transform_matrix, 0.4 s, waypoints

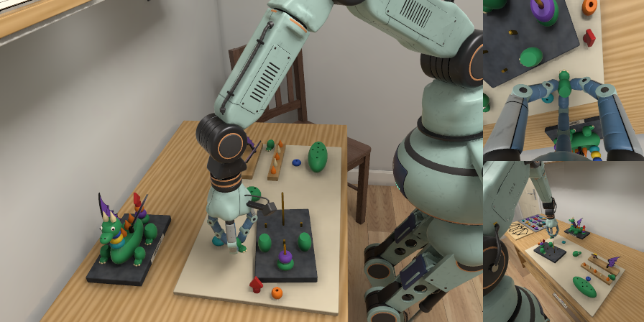R 435 334 84, 0 0 -100, 73 68 0, 20, tips 0 -17 146, 17 10 146, -15 9 146. Base. Camera 243 934 684, 22 -81 -54, -98 -20 -8
matrix: -0.684 0.730 0.000 0.435 0.730 0.684 0.005 0.334 0.003 0.004 -1.000 0.084; gripper: 0.020; thumb: 0.000 -0.017 0.146; index: 0.017 0.010 0.146; middle: -0.015 0.009 0.146
base: 0.000 0.000 0.000

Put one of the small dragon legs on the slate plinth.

matrix: -0.999 0.034 -0.006 0.421 0.034 0.999 -0.006 0.301 0.006 -0.006 -1.000 0.104; gripper: 0.005; thumb: 0.000 -0.005 0.140; index: 0.001 0.001 0.137; middle: 0.000 0.001 0.138
